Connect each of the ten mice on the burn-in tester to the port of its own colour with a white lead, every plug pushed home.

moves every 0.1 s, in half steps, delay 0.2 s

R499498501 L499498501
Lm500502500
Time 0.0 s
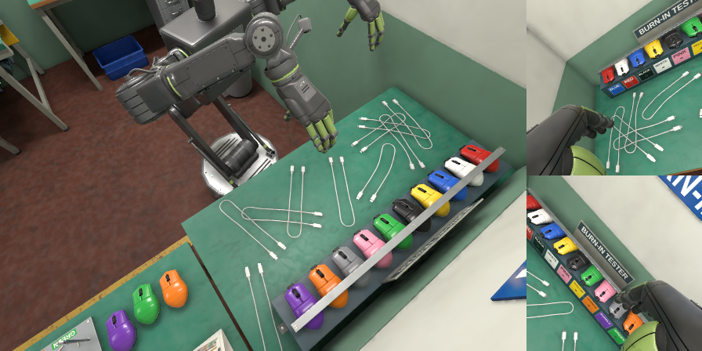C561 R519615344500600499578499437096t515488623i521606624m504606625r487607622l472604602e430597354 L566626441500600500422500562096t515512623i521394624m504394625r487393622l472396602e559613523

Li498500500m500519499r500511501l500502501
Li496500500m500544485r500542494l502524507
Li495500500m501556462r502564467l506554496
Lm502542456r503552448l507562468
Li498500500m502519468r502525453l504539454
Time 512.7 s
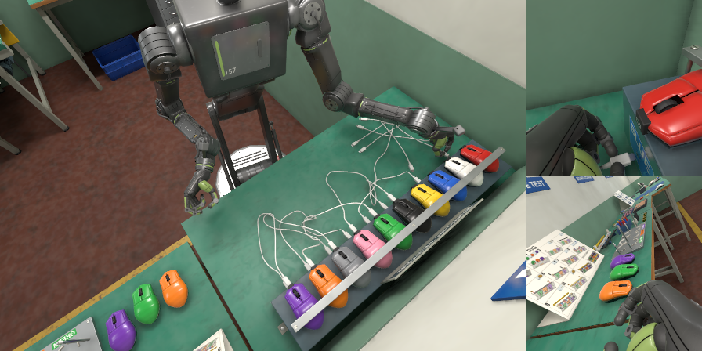C561 R446685321548534419414500449010t517529607i518565608m506543574r490540566l478539559e398682432 L655702380533585459424498435003t519467607i518444609m506455562r490457556l478458551e560677431

hold
Lt500495496i502509494
Lt501494496i502511494
Lt502492495i503512493
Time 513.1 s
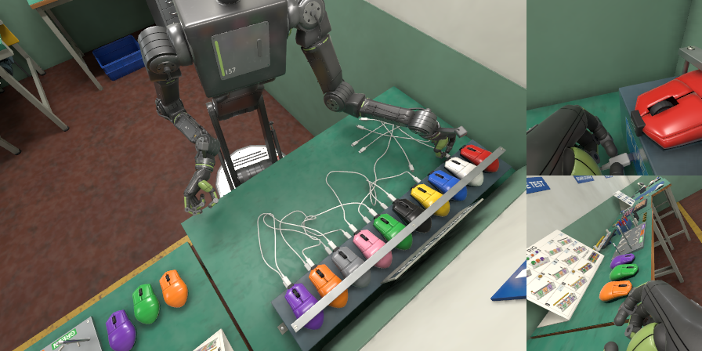C561 R446685321548534419414500449010t517529607i518565608m506543574r490540566l478539559e398682432 L656702379533585459424498435003t518467607i518444609m506455562r490457556l478458551e561676430

Lt502491494i503513492
Lt501489493i503514491
Lt501488492i503515490
hold
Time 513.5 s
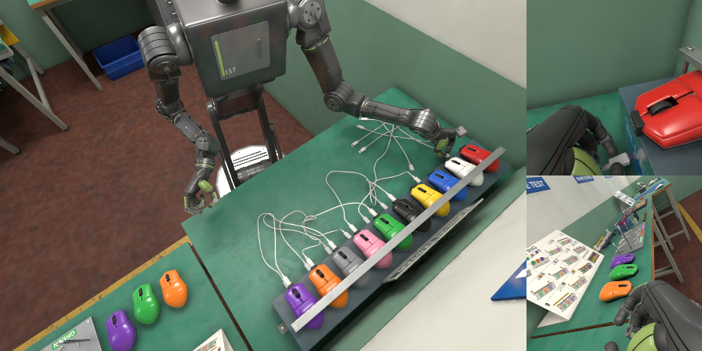C561 R446685321548534419414500449010t517529607i518565608m506543574r490540566l478539559e398682432 L656702379533585459424498435003t518467607i518444609m506455562r490457556l478458551e561676430

L497498500
L495498503
L491498508t502489493e498504514
L489496512t501493495i501511493
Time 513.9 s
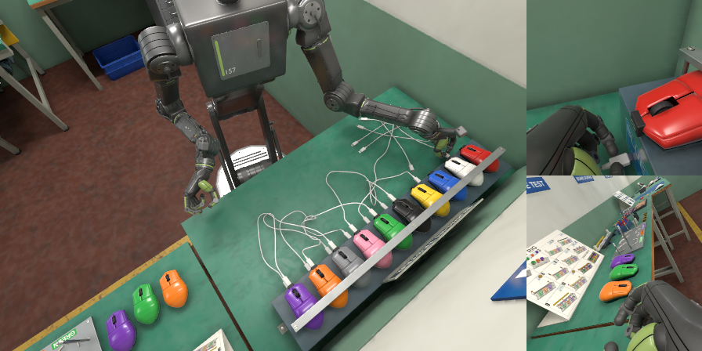C561 R446685321548534419414500449010t517529607i518565608m506543574r490540566l478539559e398682432 L656702379533585459424498435003t518467607i519444609m506455562r490457556l478458551e561677430

L492496512t501496497i501508495
Li501508495
L496498502
hold
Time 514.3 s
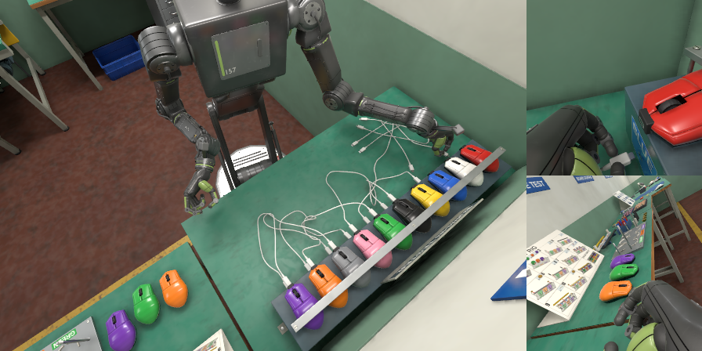C561 R446685321548534419414500449010t517529607i518565608m506543574r490540566l478539559e398681432 L655702381533585459424498436003t519467607i519444609m506455562r490457556l478458551e560678433

hold
L499496501
hold
L499496501503502500500
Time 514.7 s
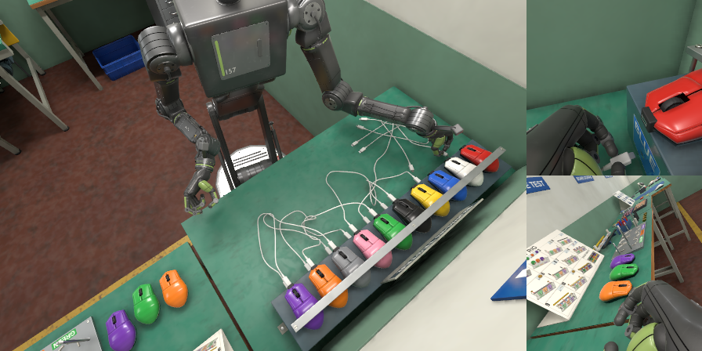C561 R446685321548534419414500449010t517529607i518565608m506543574r490540566l478539559e398681432 L654702381533585459424498435003t520467607i519444609m506455562r490457556l478458551e560678433

L499496501507508498500
L499496501510514498500
L499496501511516497500
L499498501510514498500
L499498501504508498500
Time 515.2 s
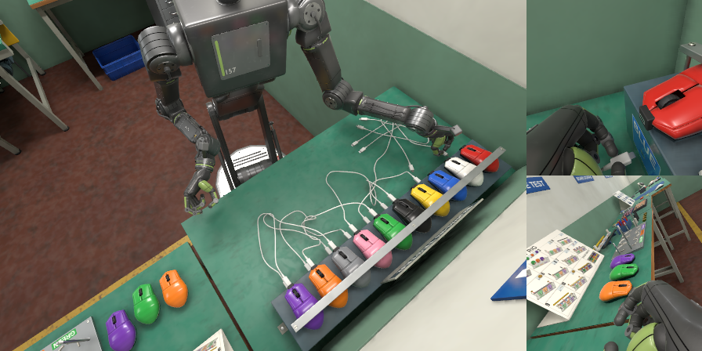C561 R446685321548534419414500449010t517529607i518565608m506543574r490540566l478539559e398681432 L654702382531587461420502440003t520467607i519444609m506455562r490457556l478458551e561678434

hold
hold
L497496500500500500500
hold
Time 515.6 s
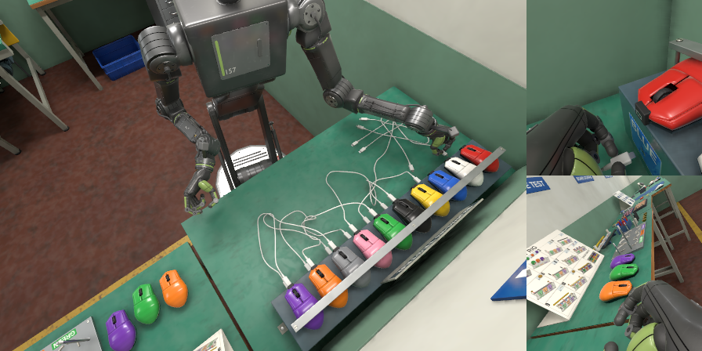C561 R446685321548534419414500449010t517529607i518565608m506543574r490540566l478539559e398681432 L654702382530588463416505446003t520467607i519444609m506455562r490457556l478458551e561678436

L500498497
L504500493500498503500
L507500490502498504500
L505498491
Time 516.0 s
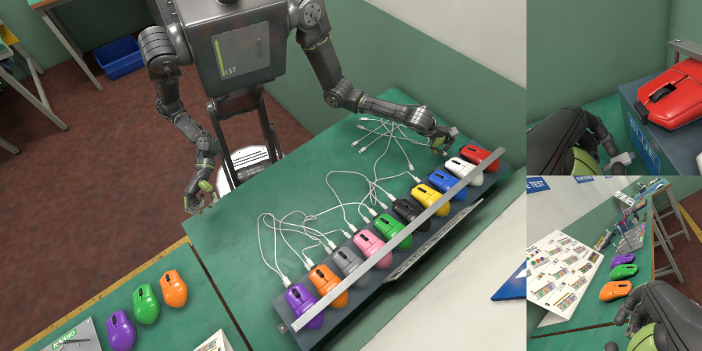C561 R446685321548534419414500449010t517529607i518565608m506543574r490540566l478539559e398681432 L655702381529588463416505445003t520467607i519444609m506455562r490457556l478458551e561678436

L504498493
L504496493
L503496494
Lt500494496i501509495
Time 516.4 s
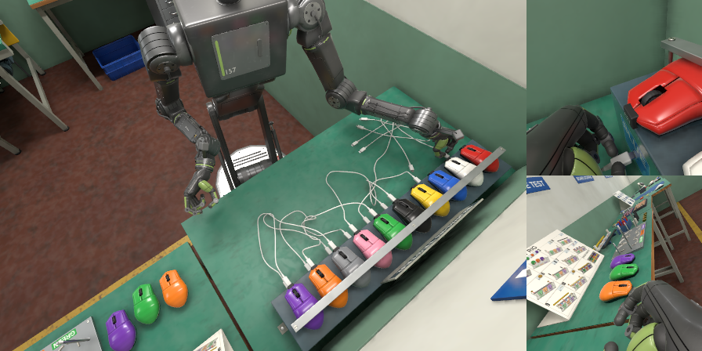C561 R446685321548534419414500449010t517529607i518565608m506543574r490540566l478539559e398681432 L656702380528589464417504445003t520467607i519444609m506455562r490457556l478458551e563676433

Lt501492495i502511494
Lt501491494i502512493
Lt501490493i502513491
Lt502488493i499514490
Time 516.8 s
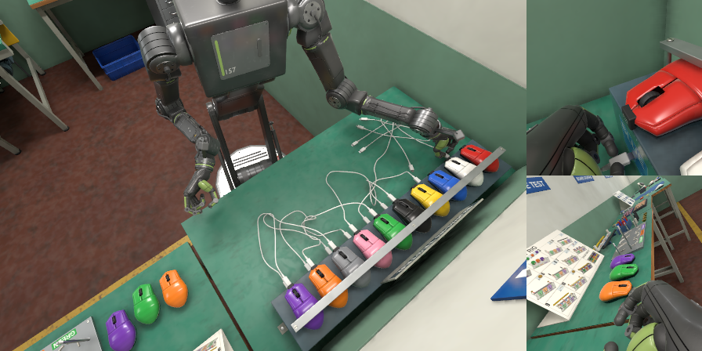C561 R446685321548534419414500449010t517529607i518565608m506543574r490540566l478539559e398681432 L656702379528589464417504445002t518467607i521445609m506455562r490457556l478458551e564676433

Lt503488492i500515489
Lt503491494i501512492
L495496506t502493495i501510494
L492496509t501492494i503511493
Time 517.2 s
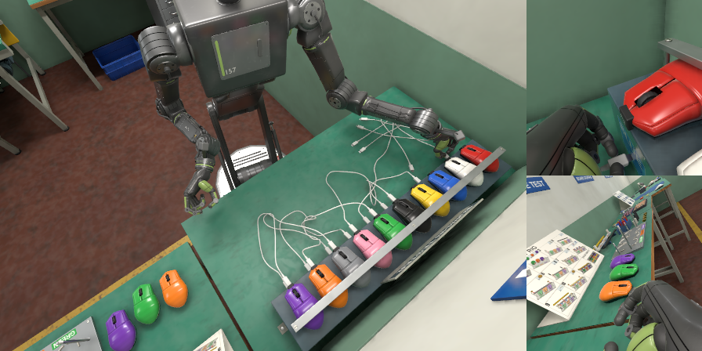C561 R446685321548534419414500449010t517529607i518565608m506543574r490540566l478539559e398681432 L656702379528589464417504445003t519467607i518444609m506455562r490457556l478458551e564676432

L489498512t499495496i501508495
L489498512i501508495
L492498509
hold
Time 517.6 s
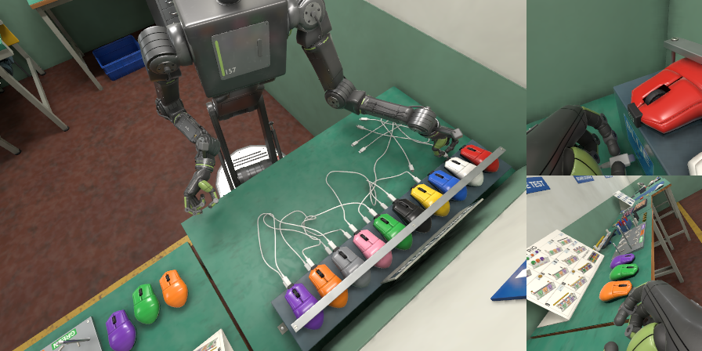C561 R446685321548534419414500449010t517529607i518565608m506543574r490540566l478539559e398681432 L655702381528589463417504445002t520467607i520444609m506455562r490457556l478458551e563677434

hold
hold
L501496493488506495500
L506494487477512490500
L507494490484508491500
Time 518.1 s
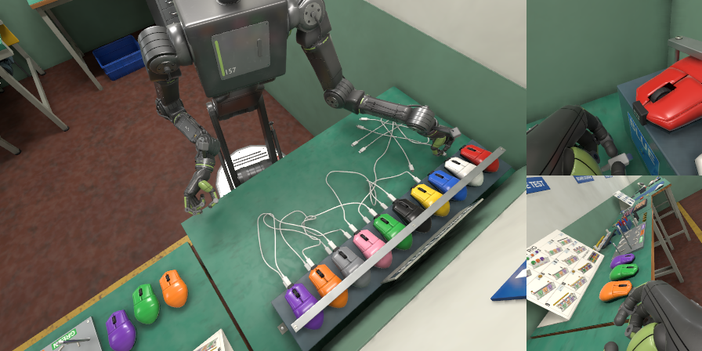C561 R446685321548534419414500449010t517529607i518565608m506543574r490540566l478539559e398681432 L655702382528589463417504445003t520467607i518444609m506455562r490457556l478458551e562677435

L504496493
L502496491499500499500
L502496491
Lt499495496i502510494
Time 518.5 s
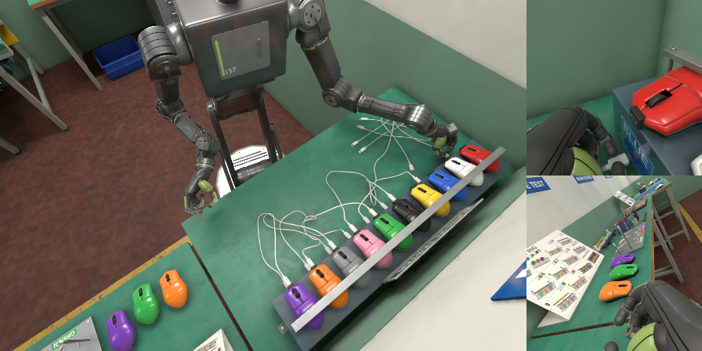C561 R446685321548534419414500449010t517529607i518565608m506543574r490540566l478539559e398681432 L656702379531583453414503449003t520467607i518444609m506455562r490457556l478458551e561678437

Lt500493496i503511493
Lt500492495i503512492
L501498496t500490494i501514491
Lt502489493i498515490
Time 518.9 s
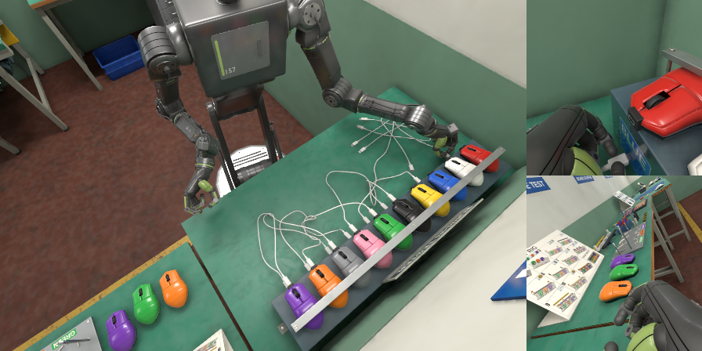C561 R446685321548534419414500449010t517529607i518565608m506543574r490540566l478539559e398681432 L656701379531583453414503449003t520467607i518444609m506455562r490457556l478458551e561678437

Li502515490
Lt502487492
L500496497t502480487i504521484m500500501
L501496496t503479486i504522483
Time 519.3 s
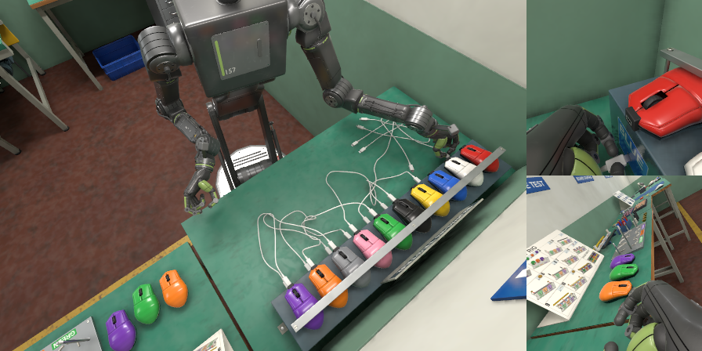C561 R446685321548534419414500449010t517529607i518565608m506543574r490540566l478539559e398681432 L657702378531583453414503449003t519467607i519444609m506455562r490457556l478458551e561678436

L503496494t503477484i505524482
Li505523483
hold
Lt503474480i504519487m500500499
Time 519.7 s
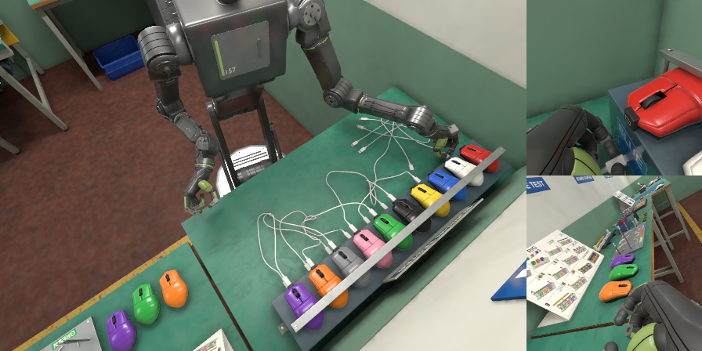C561 R446685321548534419414500449010t517529607i518565608m506543574r490540566l478539559e398681432 L657702378531583453414503449003t519468608i519445608m506455563r490457556l478458551e561678436

Lt500481487i499502505
Lt501479486i499501507m500499500
Lt501482489i499499508m500500501r499500501
Lt499497498i497489512m500501503r500501502l501501502
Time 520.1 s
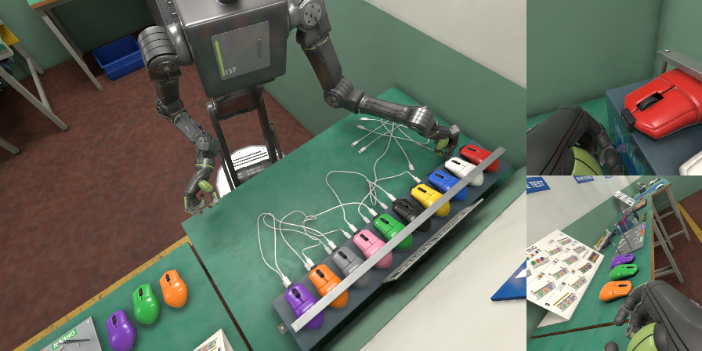C561 R446685321548534419414500449010t517529607i518565608m506543574r490540566l478539559e398681432 L657701377531583453414503449000t519461606i523462594m506455563r490457556l478458551e562678436

Lt499499498i497488512m500502506r500502505l501502504
Lm500501507r500502506l501502506
Li497490510m500500507r500502506l500501505
Li497490510r500501504
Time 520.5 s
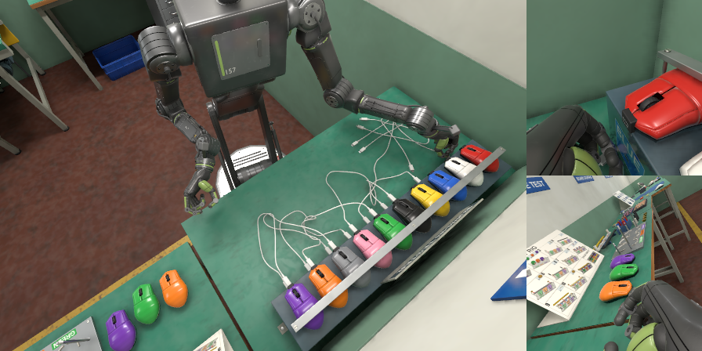C561 R446685321548534419414500449010t517529607i518565608m506543574r490540566l478539559e398681432 L657701377531583453414503449000t518462609i522459598m507456566r490458558l479459553e562678436

Lt500500497i497487509r500500502l500500502
Lt500505498i496481510m500500502r500500502
Lt500508498i496479509r500500502l500500501
Li498485504l500500501
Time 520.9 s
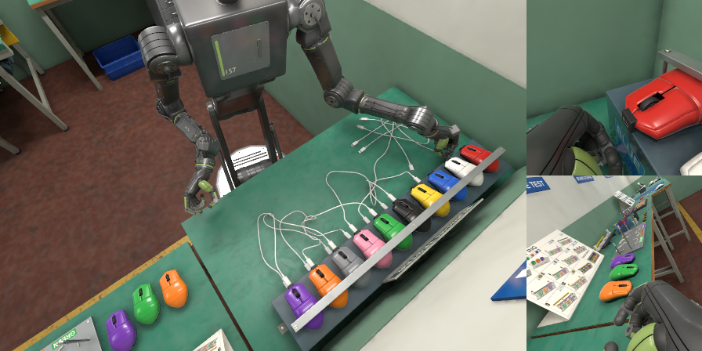C561 R446685321548534419414500449010t517529607i518565608m506543574r490540566l478539559e398681432 L657701377531583453414503449000t517463609i521457599m507456572r490460564l478461558e562678436

Lt500504499
hold
hold
L497496500
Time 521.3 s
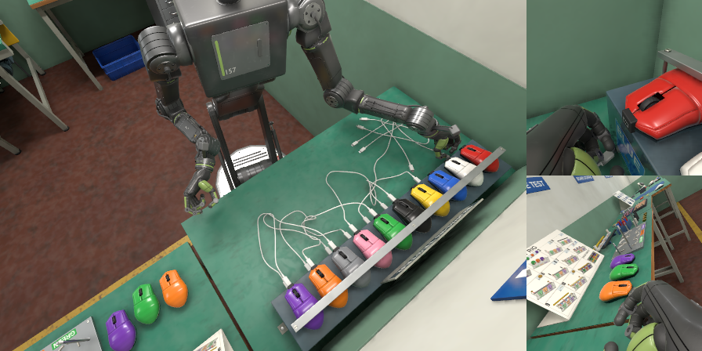C561 R446685321548534419414500449010t517529607i518565608m506543574r490540566l478539559e398681432 L657701377531583453414503449009t517470607i518436608m507456574r490460566l478461559e562678436

L497488503499500501500
L492480509
L484470521497500503500
L473466533
L467466546
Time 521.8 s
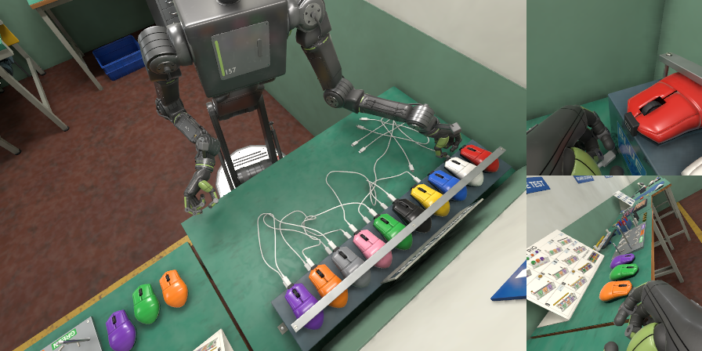C561 R446685321548534419414500449010t517529607i518565608m506543574r490540566l478539559e398681432 L657699378530582452414502449010t517470606i518435608m507456574r490460566l478461559e561678436

L462472552
L467478546
L476484532
L488492516
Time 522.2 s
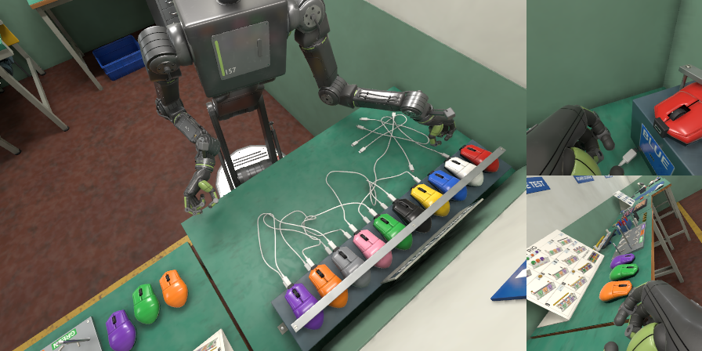C561 R446685321548534419414500449010t517529607i518565608m506543574r490540566l478539559e398681432 L650693387529582451414500449010t517470606i518435608m507456574r490460566l478461559e557681444

hold
hold
L499498499
L500498497500496500500
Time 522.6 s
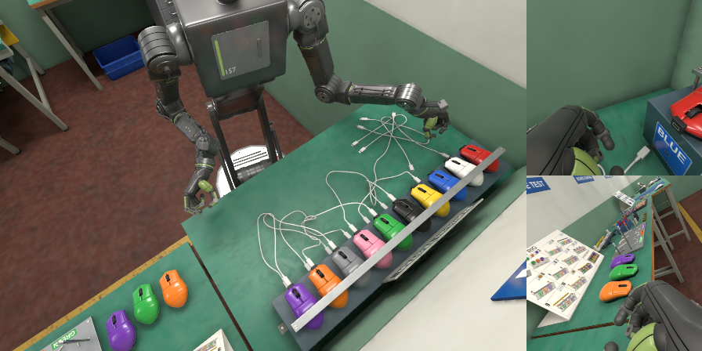C561 R446685321548534419414500449010t517529607i518565608m506543574r490540566l478539559e398681432 L647691392529582451414500449010t517470606i518435608m507456574r490460566l478461559e555682447

L508500488503484503500
L517504478504470504500e517486442
L527510467506454505500e525474415
L532518464506446505500e527464401
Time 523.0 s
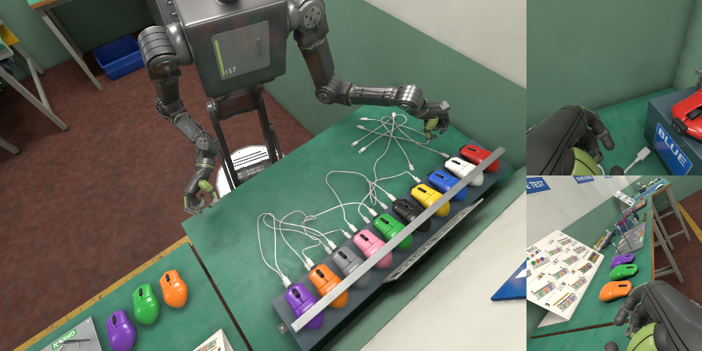C561 R446685321548534419414500449010t517529607i518565608m506543574r490540566l478539559e398681432 L648692391531583454417500445010t517470606i518435608m507456574r490460566l478461559e555682444

L524534470506456503500e521468422
L513548482504474501500
L504546493501488501500
L499532501
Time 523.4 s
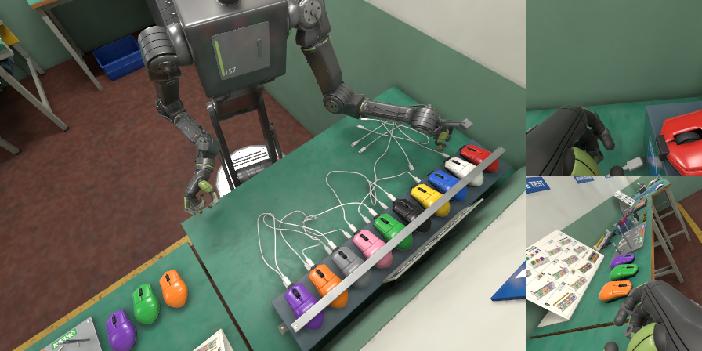C561 R446685321548534419414500449010t517529607i518565608m506543574r490540566l478539559e398681432 L654697385541586470440500420010t517470606i518435608m507456574r490460566l478461559e561675426

L497516503
hold
hold
L500498500t500501500i499499500
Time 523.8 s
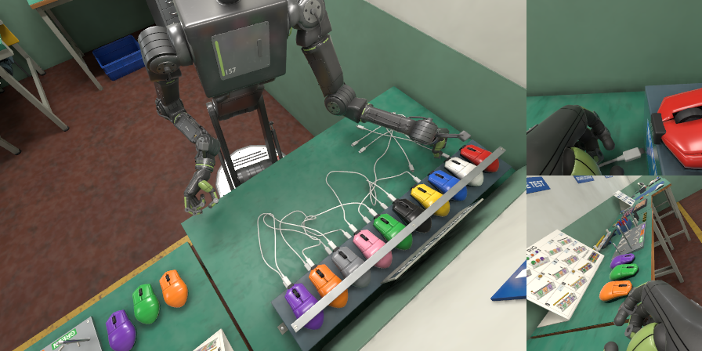C561 R446685321548534419414500449010t517529607i518565608m506543574r490540566l478539559e398681432 L655705384542587472445500417010t517470606i518435608m507456574r490460566l478461559e561674424

L510506501500502500500t500502500i499498500
L521516500500504500500
L523520499500504500500i500499500
L520520499500504500500
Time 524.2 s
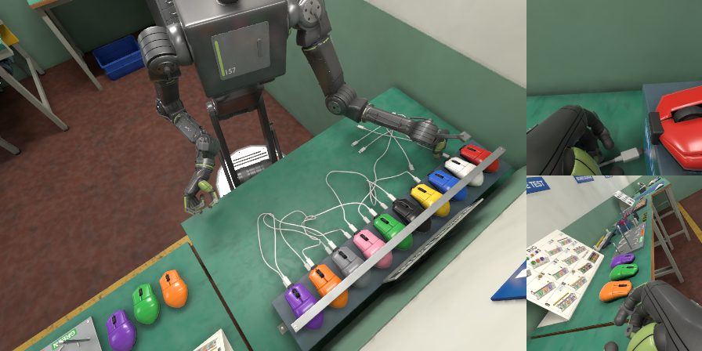C561 R446685321548534419414500449010t517529607i518565608m506543574r490540566l478539559e398681432 L657706384541587472444500417012t517472606i517434608m507456574r490460566l478461559e561674424

L511520499
L501518501
hold
hold
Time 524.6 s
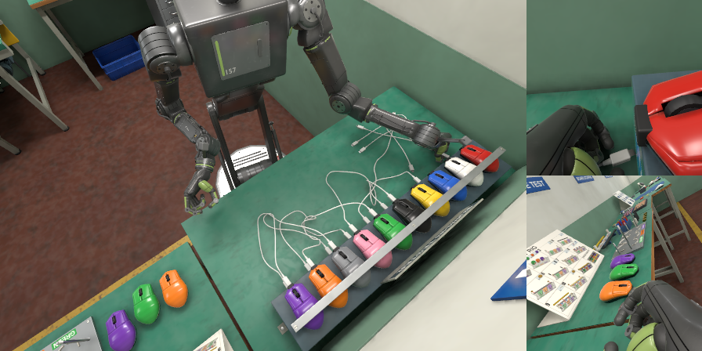C561 R446685321548534419414500449010t517529607i518565608m506543574r490540566l478539559e398681432 L661712383540587471442500418013t517472606i517433608m507456574r490460566l478461559e564672423

L499502501t500495500i501505500
hold
Li500505500
L499502501i500505500
Li500505500
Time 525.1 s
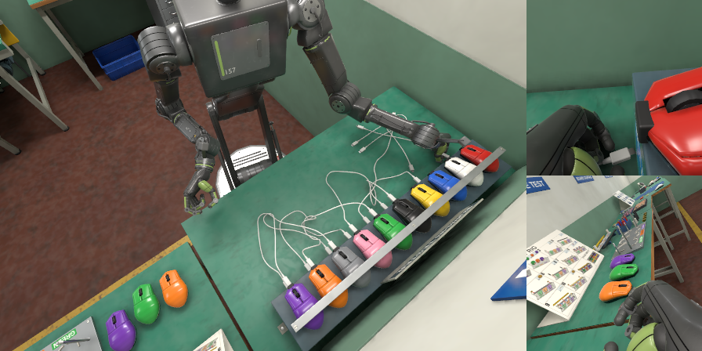C561 R446685321548534419414500449010t517529607i518565608m506543574r490540566l478539559e398681432 L661712383541587471442500418008t518469606i518437608m507456574r490460566l478461559e565672423

L497502500t499499500i501505500
Lt499497500i501505500
Lt499499499i500502499
Lt500494497i501506496m500500498r500500498l501500498
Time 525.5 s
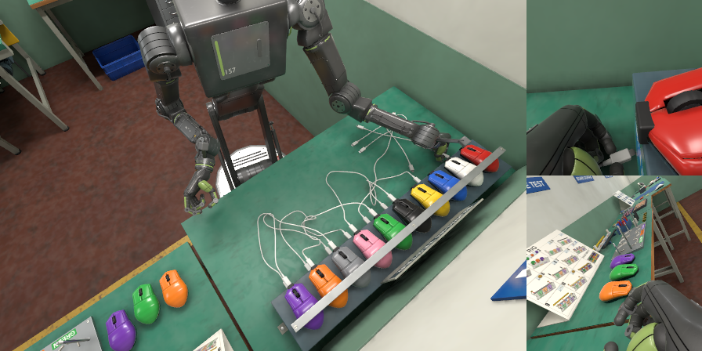C561 R446685321548534419414500449010t517529607i518565608m506543574r490540566l478539559e398681432 L661712383541587471442500418004t518467606i518441608m507456574r490460566l478461559e565672423

Lt501489494i502511493m500500497r500500497
Lt501488494i502512493m500500497l501499497
Lt501486494i503513493m500500497r500500497
Lm500500497r500500497l501500498
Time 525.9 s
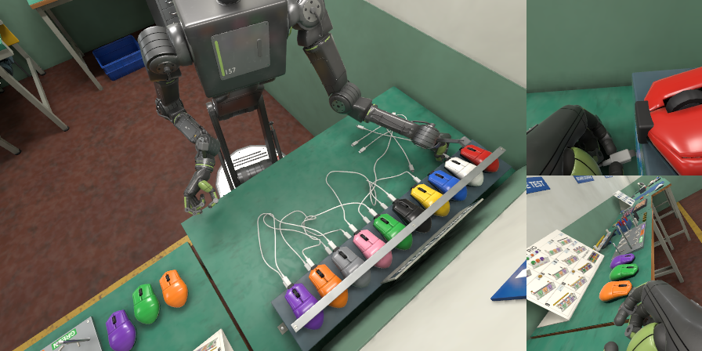C561 R446685321548534419414500449010t517529607i518565608m506543574r490540566l478539559e398681432 L661712383541587471442500418002t518466606i518442607m507456572r490460564l479461558e565672423

Lm500500497l500500498
Lt501487493m500500497r500500497l500500498
L497500500
L497490500m500500497r500499497l500499498
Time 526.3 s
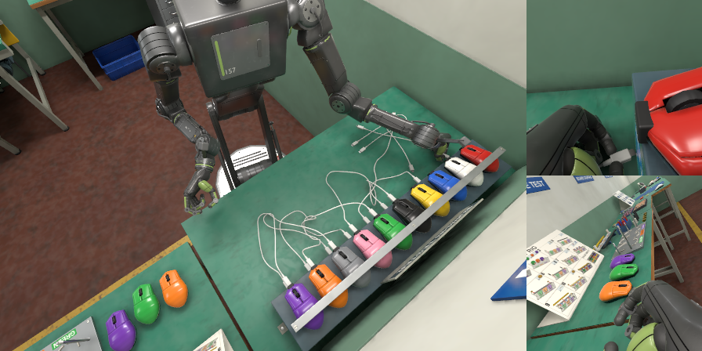C561 R446685321548534419414500449010t517529607i518565608m506543574r490540566l478539559e398681432 L661712383541587471442500418002t519466606i518442608m507456568r490460561l479460555e565672423

L496476502
L486458509499508499500t500491495i502510494m500500497r500499498l500499498
L471446517499518499500t500495497i502507496m500499498r500499498l500499498
L452446530497530497500i501507496
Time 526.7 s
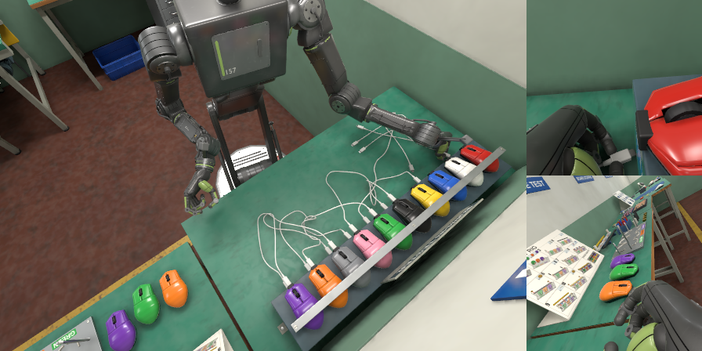C561 R446685321548534419414500449010t517529607i518565608m506543574r490540566l478539559e398681432 L660709384540587471442500419002t519466606i518442608m507456565r490459558l479459553e564672423

L441454536497538497500t500493497i501508496m500499499r499499499
L457480518497534497500t500492496i501509495r499499499
L481506491497526497500t500490495i502511494r499498499
L500520479t500491496i502510495e505500512
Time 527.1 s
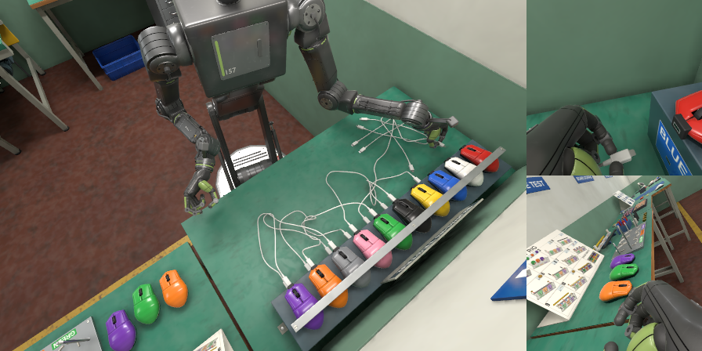C561 R446685321548534419414500449010t517529607i518565608m506543574r490540566l478539559e398681432 L650699389534585461424500435003t518466606i518442608m507455563r490458556l478458551e557680436

L510520480t500495497i501507496e510494498
L508510488
hold
hold
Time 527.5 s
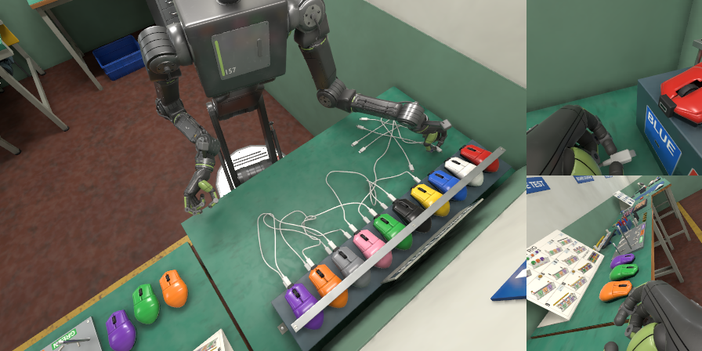C561 R446685321548534419414500449010t517529607i518565608m506543574r490540566l478539559e398681432 L650702385531585457419500441003t518466606i518442608m507455563r490457556l478458551e556681440

hold
hold
L511500488499502501500
L520500478500502503500
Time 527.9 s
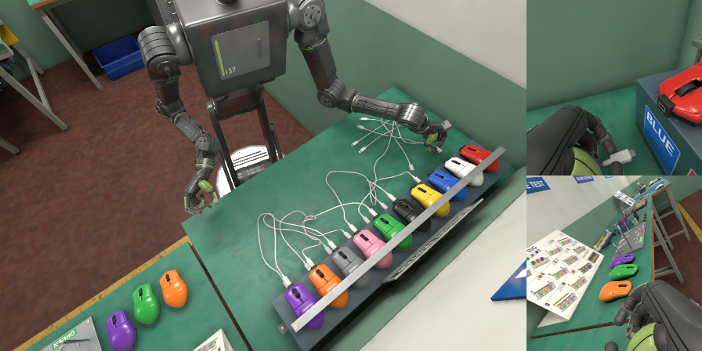C561 R446685321548534419414500449010t517529607i518565608m506543574r490540566l478539559e398681432 L650703385532585457419500441003t518466606i518442608m507455563r490457556l478458551e556681439

L520498478
L515498481
L508496485
L502496491
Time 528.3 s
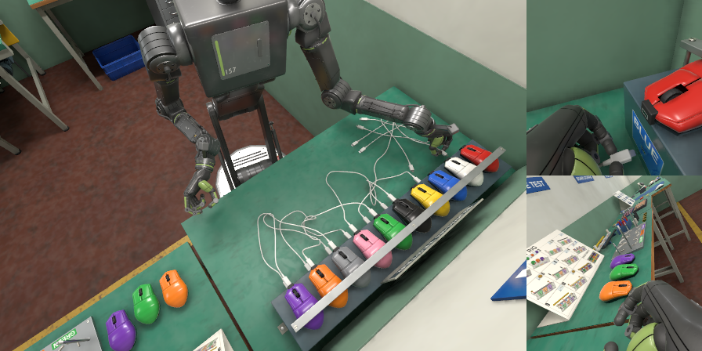C561 R446685321548534419414500449010t517529607i518565608m506543574r490540566l478539559e398681432 L654703381530585457419499442003t518466606i518442608m507455563r490457556l478458551e560679436

L503498494
L504498493
L503496494t501494498
Lt501493497i502509495
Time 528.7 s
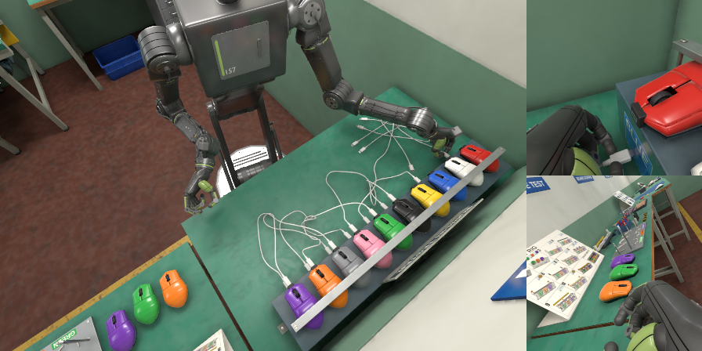C561 R446685321548534419414500449010t517529607i518565608m506543574r490540566l478539559e398681432 L655703379530585457419499442003t518466606i518442608m507455563r490457556l478458551e561677433

Lt502491496i502510494
Lt502490495i502511493
Lt502486493i503515491
L501496496t504479488i505520485r500500501
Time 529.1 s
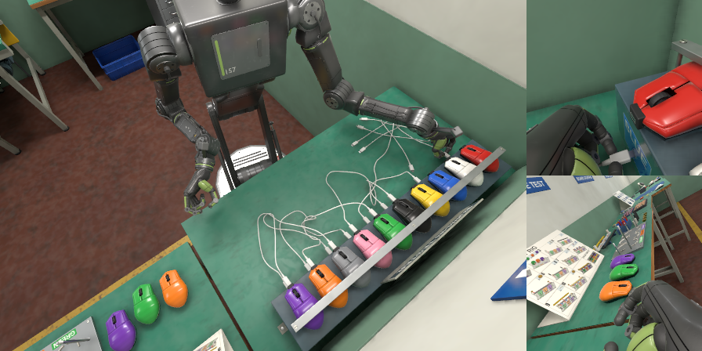C561 R446685321548534419414500449010t517529607i518565608m506543574r490540566l478539559e398681432 L656703379530585457419499442003t517466606i518442608m507455563r490457556l478458551e561677433

L501496493t504479487i505521484
L502496491t504478486i505522484
Lr500500499
Lt504478487
hold
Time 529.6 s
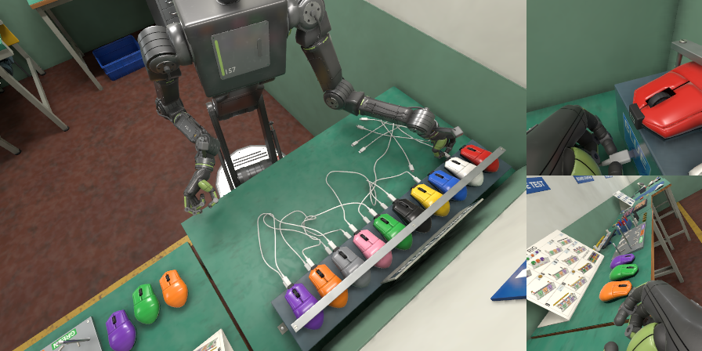C561 R446685321548534419414500449010t517529607i518565608m506543574r490540566l478539559e398681432 L656703379530585457419499441002t517466606i518442608m507455563r490457556l478458551e561677433

hold
L500494492504494504500t505473481i506526478
L498494490507484507500t506472480i507527477
L501496487504482504500t506471479i507528476
